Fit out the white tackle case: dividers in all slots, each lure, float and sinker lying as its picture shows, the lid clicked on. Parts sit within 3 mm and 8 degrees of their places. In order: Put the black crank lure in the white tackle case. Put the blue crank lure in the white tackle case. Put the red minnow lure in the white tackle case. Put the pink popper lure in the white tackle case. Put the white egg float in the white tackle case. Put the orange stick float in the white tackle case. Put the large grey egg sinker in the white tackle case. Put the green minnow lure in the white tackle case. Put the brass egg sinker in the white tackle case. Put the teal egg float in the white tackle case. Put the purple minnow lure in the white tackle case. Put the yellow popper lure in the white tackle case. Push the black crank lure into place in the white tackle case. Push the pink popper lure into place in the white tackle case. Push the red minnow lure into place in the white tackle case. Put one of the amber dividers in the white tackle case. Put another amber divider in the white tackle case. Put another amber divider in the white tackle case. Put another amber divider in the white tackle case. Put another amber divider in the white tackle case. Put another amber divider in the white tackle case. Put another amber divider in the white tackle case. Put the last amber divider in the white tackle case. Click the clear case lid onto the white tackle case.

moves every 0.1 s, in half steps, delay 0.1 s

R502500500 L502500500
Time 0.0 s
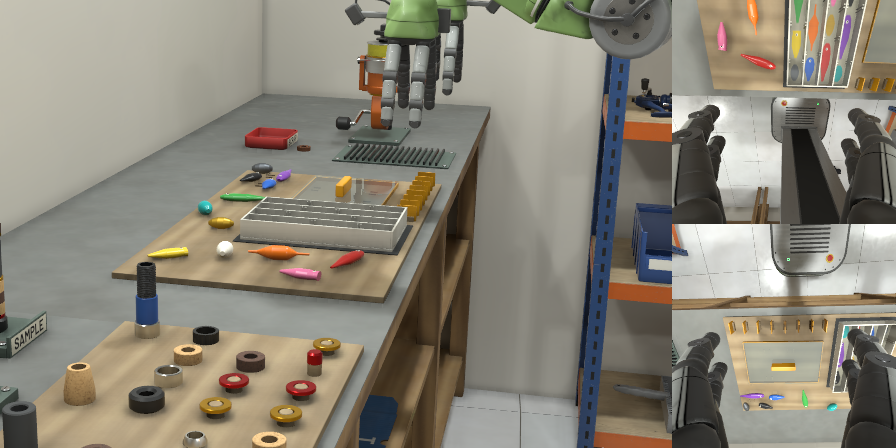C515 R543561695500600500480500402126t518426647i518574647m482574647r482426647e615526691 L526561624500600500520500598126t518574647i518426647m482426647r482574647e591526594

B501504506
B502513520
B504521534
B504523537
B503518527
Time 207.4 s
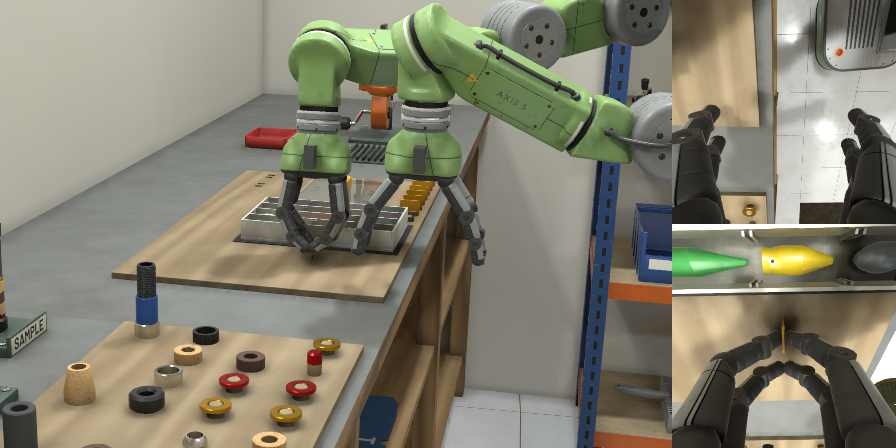C515 R494606615497599485598500480000t519492647i518507646m482507646r482493646e568539653 L528598584500600500598500480126t518574647i518426647m482426646r482574647e601560581

Rt500499500i500502500m500501500r500498500
Rt500498500i500502500m500502500r500498500
Rt500497500i500503500m500503500
Rm500503500r500498500
hold
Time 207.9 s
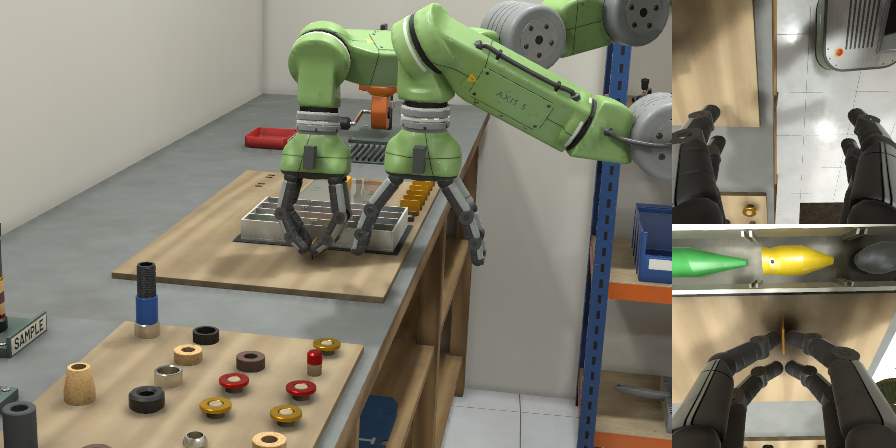C515 R494606615497599485598500480005t519489647i518510646m482509646r482491646e568539653 L528598584500600500598500480126t518574647i518426647m482426646r482574647e601560581

Rm500502500r500498500
hold
hold
R503500503
R503502505498500502500
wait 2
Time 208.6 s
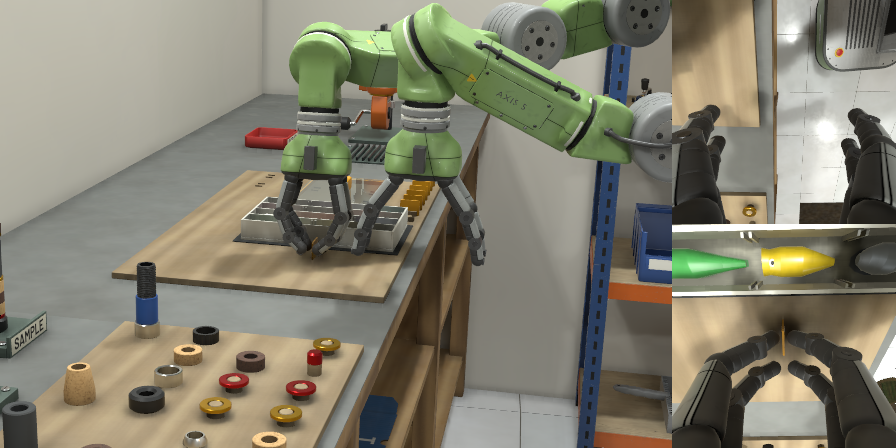C515 R494607616497599484598500480007t519488647i518511646m482512646r482489646e568540654 L528598584500600500598500480126t518574647i518426647m482426646r482574647e601560581

hold
R502496500
R502492498
hold
hold
hold
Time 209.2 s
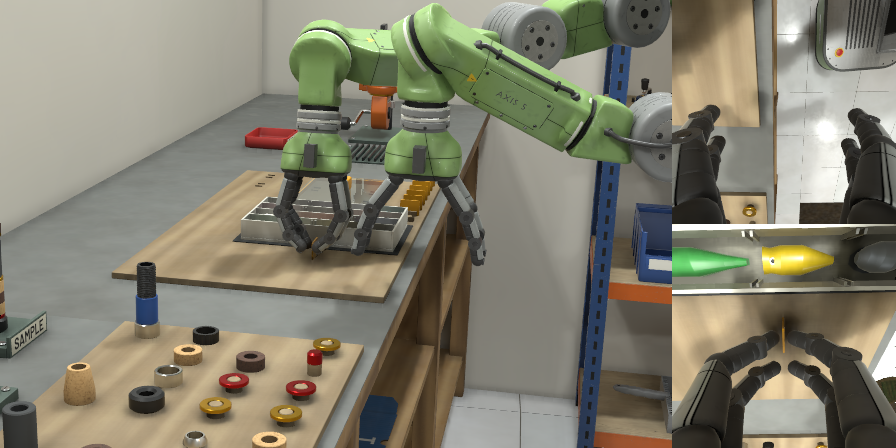C515 R494606615497599484598500480007t519488647i518511646m482512646r482489646e568539653 L528598584500600500598500480126t518574647i518426647m482426646r482574647e601560581

R502498502t500505500i500496500m500496500r500504500
hold
Rt500505500i500495500m500496500
Rt500504500i500495500m500496500r500504500
Rt500500499i500500499m500496501r500504501
Rt500503498i500495498m500497499r500503499
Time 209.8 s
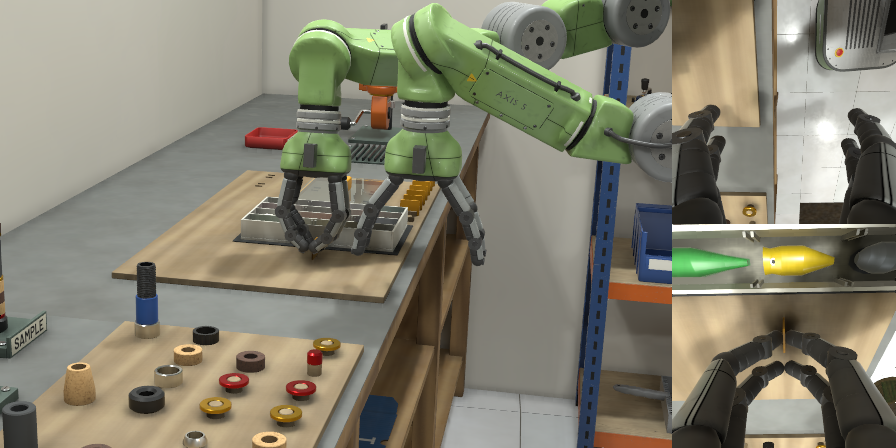C515 R494606615497599484598500480000t519493647i518508647m482507647r482493647e568539653 L528598584500600500598500480126t518574647i518426647m482426646r482574647e601560581

Rt500507497i500491496m500493496r500507496
hold
R502488502i500491496m500493496
R502472502
R509460508502500502500
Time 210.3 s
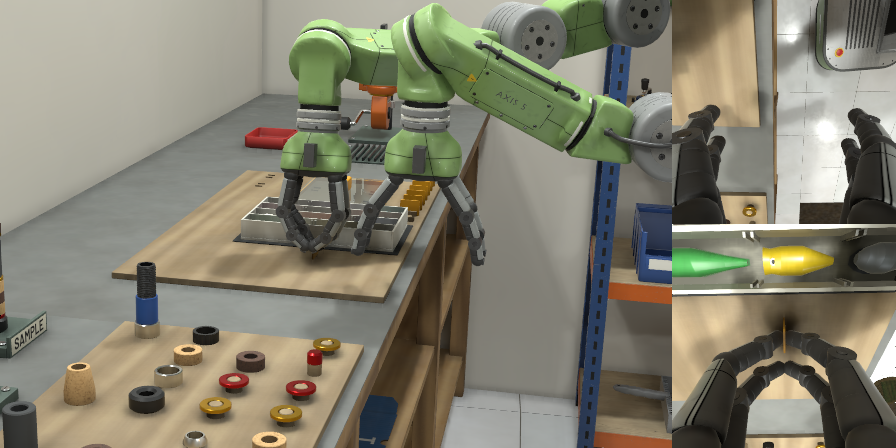C515 R494604615497599484598500480000t519494647i518508647m482506646r482494646e568538653 L528598584500600500598500480126t518574647i518426647m482426646r482574647e601560581

R518454520502500509500
R530464539504500517500
R548486563506500528500e590578538
R560502582509498535500
R568508594512498541500
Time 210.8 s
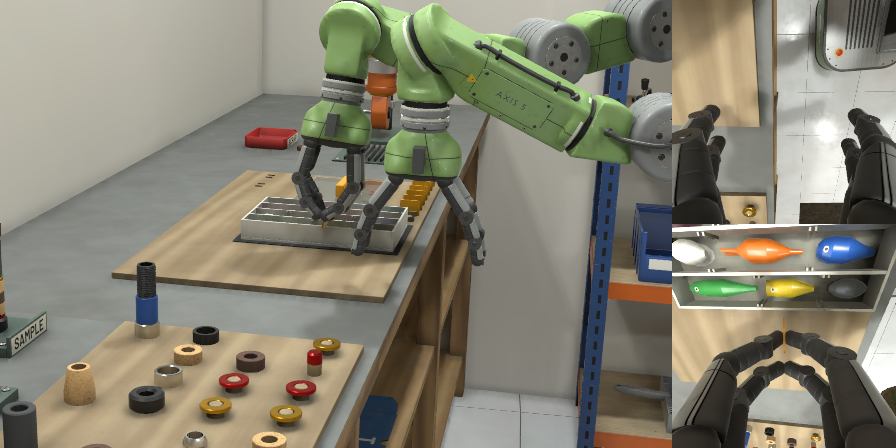C515 R501597626480597488597518481000t519494647i518508647m482506646r482494646e588553662 L528598584500600500598500480126t518574647i518426647m482426646r482574647e601561581

R569508597511500543500
R566510592510500541500
R559508580509500537500
R544508561508500528500
R528504541506500520500
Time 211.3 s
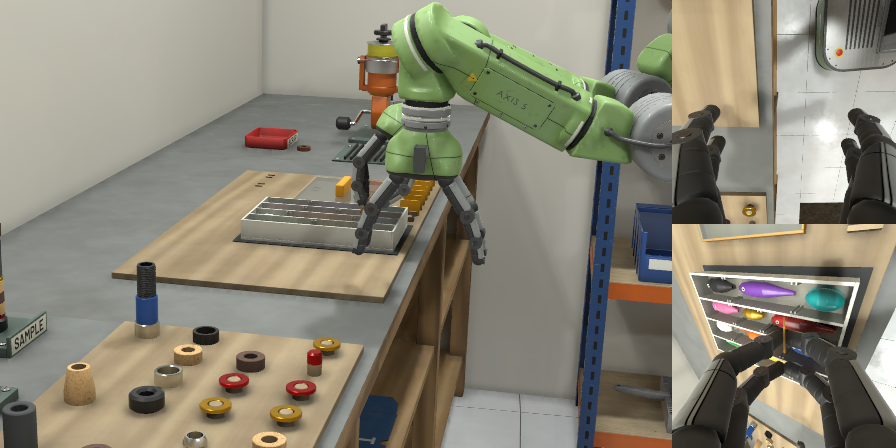C515 R516598650446584495584552484000t519494647i518508647m482506646r482494646e623567676 L528598584500600500598500480126t518574647i518426647m482426646r482574647e601560581

R514504521
hold
R502500500
hold
hold
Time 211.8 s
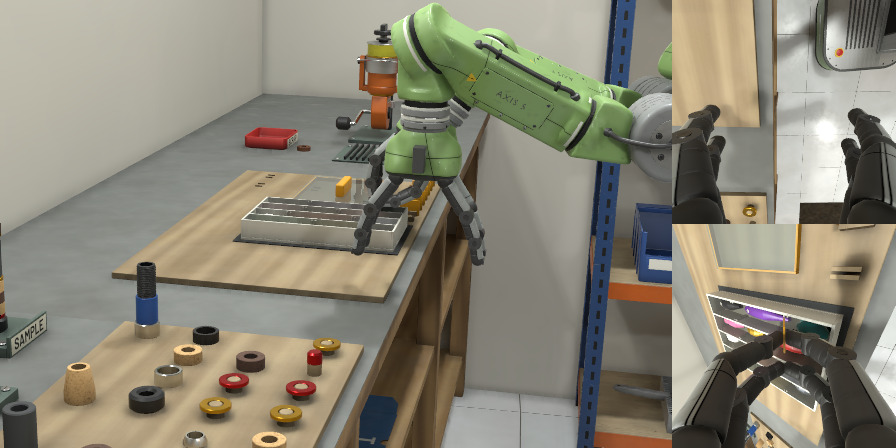C515 R518599654441581496580558485000t519494647i518508647m482506646r482494646e627568677 L528598584500600500598500480126t518574647i518426647m482426646r482574647e601561581

hold
R502498498
hold
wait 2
R499486496
R491474486499500494500
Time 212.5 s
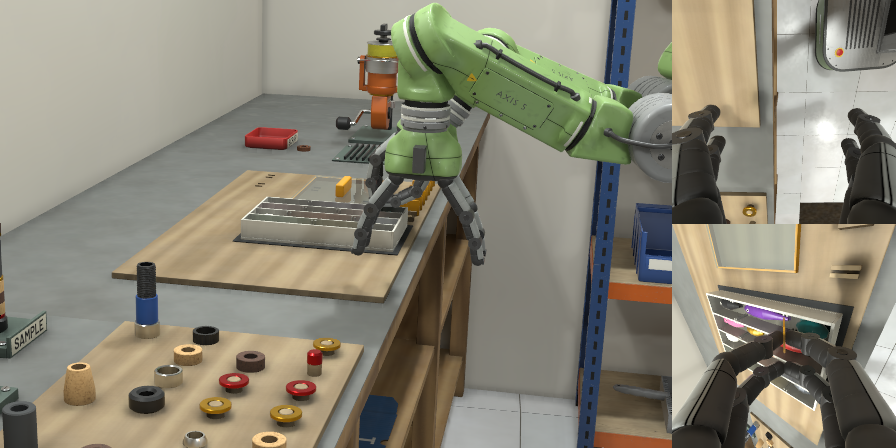C515 R519598654441581496580558485000t519494647i518508647m482506646r482494646e626568677 L528598584500600500598500480126t518574647i518426647m482426646r482574647e601561581

R473478462496500483500t500505498i500492497m500494498r500505498
R457492435494502470500m500495498
R440496416492502461500
R433496404491500457500
R436494407491500457500
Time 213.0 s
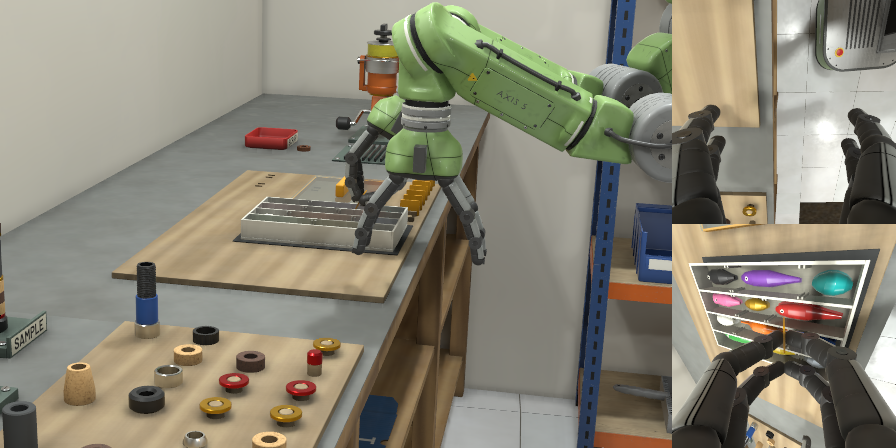C515 R506596635467594492593532482000t519494647i518508647m482506646r482494646e597558666 L528598584500600500598500480126t518574647i518426647m482426646r482574647e601561581

R443494414490500461500
R451502424489500465500
R458514438492500472500
R472528457494500480500
R490540481
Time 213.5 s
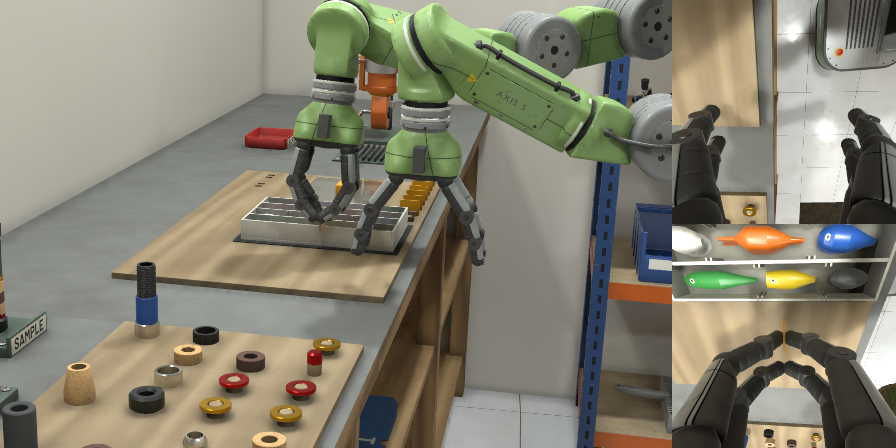C515 R495598616496599487598502481000t519494647i518508647m482506646r482494646e568538653 L528598584500600500598500480126t518574647i518426647m482426646r482574647e601561581

R500540500
R503528505
R503516503
R502512502
R502508502
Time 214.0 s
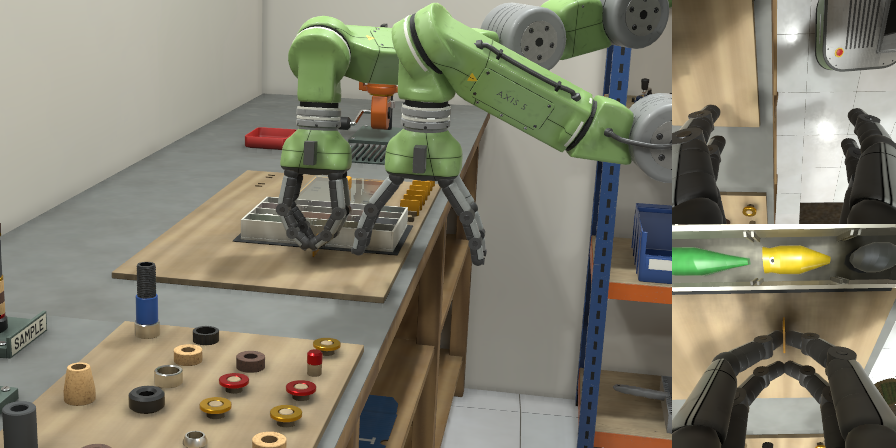C515 R494606615497599486598500481000t519494647i518508647m482506646r482494646e568540653 L528598584500600500598500480126t518574647i518426647m482426646r482574647e601561581

hold
hold
hold
Rt500503499i500496499m500497499r500502499
Rt500501500i500499500m500499500r500501500
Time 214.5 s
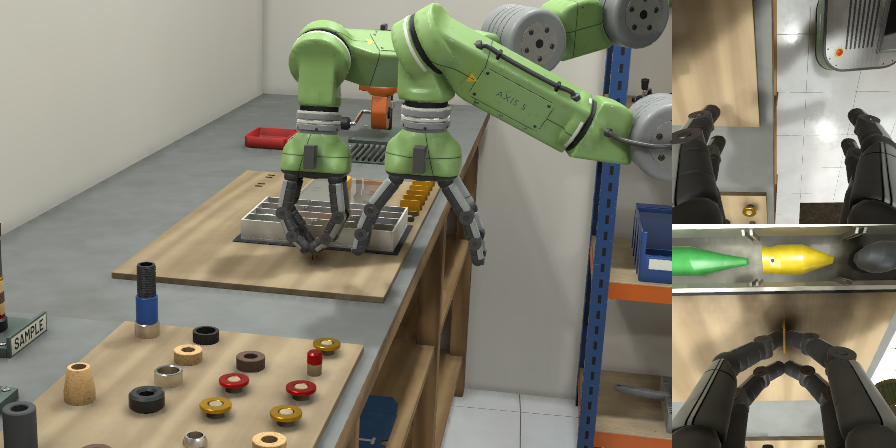C515 R494606615497599486598500481000t519494647i518508647m482506646r482494646e568540653 L528598584500600500598500480126t518574647i518426647m482426646r482574647e601561581

Rt500499500i500501500m500501500r500499500
Rt500498500i500502500m500502500r500498500
Rt500497500i500502500m500502500r500498500
Rt500497500i500503500m500503500r500497500
R502498500t500497500r500498500
Rm500502500r500498500
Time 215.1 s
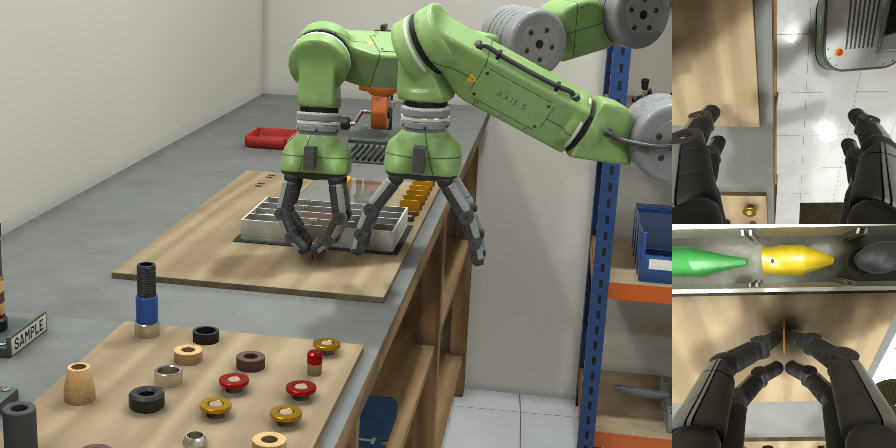C515 R494607615497599486598500480005t519490647i518511647m482509646r482490646e568540653 L528598584500600500598500480126t518574647i518426647m482426646r482574647e601561581

Rm500502500
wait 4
Rr500499500
hold
hold
R503498503498500500500
R503500503
R503500503498500502500
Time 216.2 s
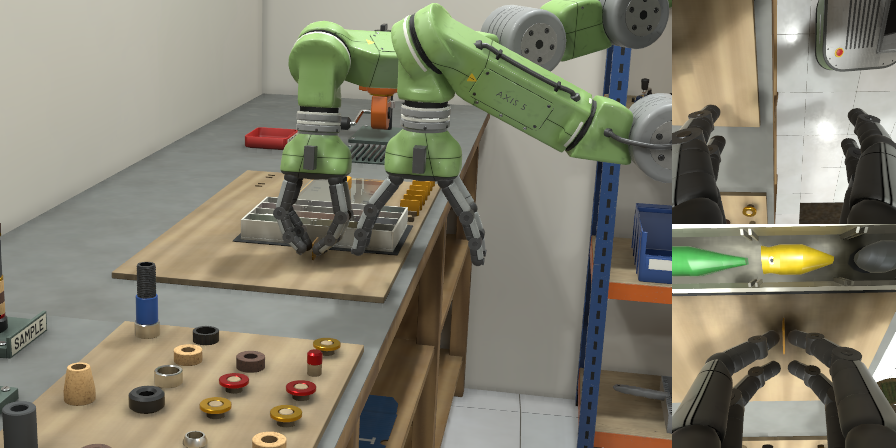C515 R494607615497599485598500480008t519488647i518512647m482512646r482488646e568540653 L528598584500600500598500480126t518574647i518426647m482426646r482574647e601561581

hold
hold
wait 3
R504496501
R502492500
hold
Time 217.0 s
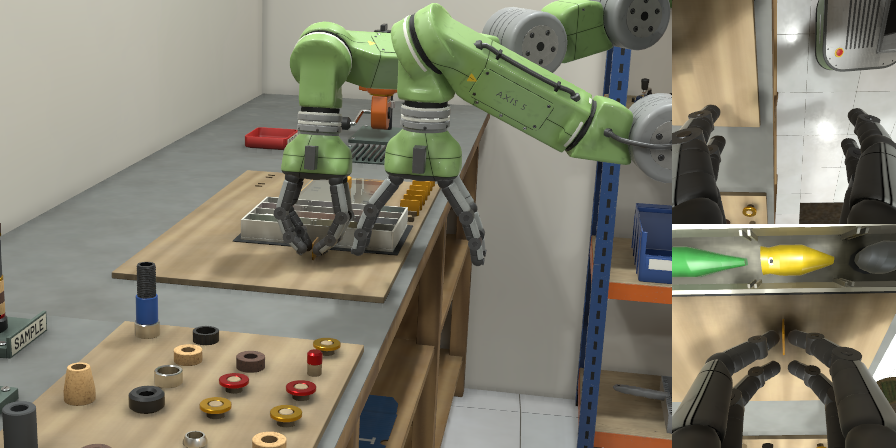C515 R494606615497599484598500480008t519488647i518512647m482512646r482488646e568541653 L528598584500600500598500480126t518574647i518426647m482426646r482574647e601561581

R502496500
hold
hold
Rt500504499i500496499m500498500r500502500
Rt500506499i500494499m500496500r500504500
Rm500496500
